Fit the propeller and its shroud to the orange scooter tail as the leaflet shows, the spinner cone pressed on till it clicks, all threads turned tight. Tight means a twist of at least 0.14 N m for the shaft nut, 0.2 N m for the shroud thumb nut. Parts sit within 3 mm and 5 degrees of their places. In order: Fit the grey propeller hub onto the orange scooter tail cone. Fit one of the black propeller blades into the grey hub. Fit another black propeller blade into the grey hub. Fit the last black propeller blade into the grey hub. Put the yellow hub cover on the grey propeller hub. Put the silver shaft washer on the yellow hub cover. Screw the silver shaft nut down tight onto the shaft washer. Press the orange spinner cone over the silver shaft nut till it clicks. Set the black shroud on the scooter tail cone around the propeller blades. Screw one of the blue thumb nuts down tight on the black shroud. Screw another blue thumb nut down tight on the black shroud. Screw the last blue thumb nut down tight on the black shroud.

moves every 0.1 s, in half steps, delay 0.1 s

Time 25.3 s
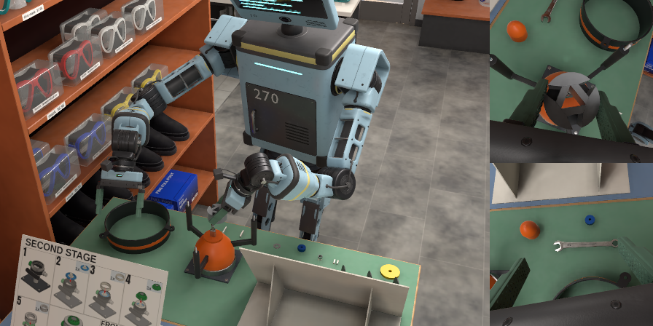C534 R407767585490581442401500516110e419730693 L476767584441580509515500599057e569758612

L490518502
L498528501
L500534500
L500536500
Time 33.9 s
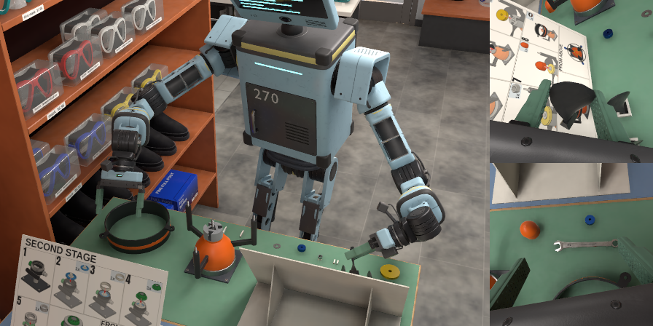C534 R407767585490581442401500516110e419730693 L568774547417556503546565561050e628760620

L398480535453550491500
L396484537455550490500
L398488541456552492500
L397492544457556494500
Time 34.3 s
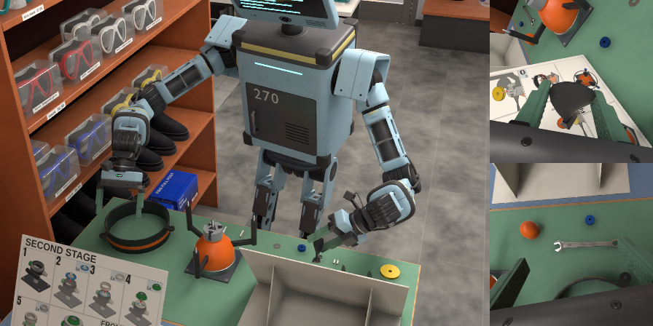C534 R407767585490581442401500516110e419729693 L545770555425565512566574513050e620759614

L399496545459556495500
L401498548462556496500
L400500551462560498500
L401504555463562500500
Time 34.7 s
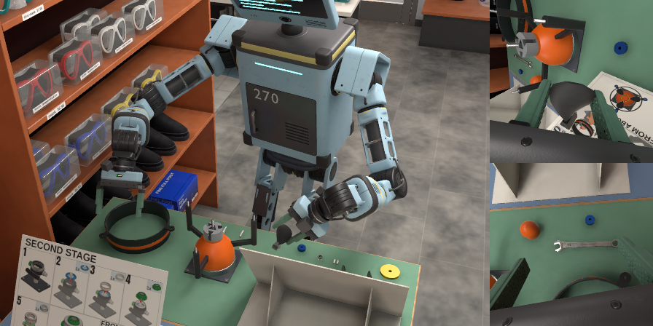C534 R407767585490581442401500516110e419729693 L522769566435573522563567461050e608757607

L406510557465564503500
L411514562467564505500
L420518564470564506500
L434520561473560507500
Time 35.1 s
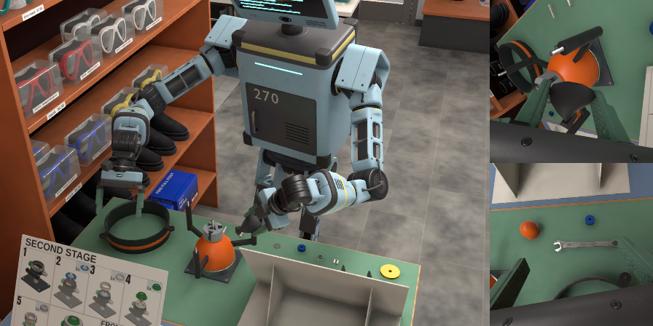C534 R407767585490581442401500516110e419729693 L501772579447579532531553421050e591755603

L455518548480544504500
L475514534488528503500
L490508517494516502500
hold
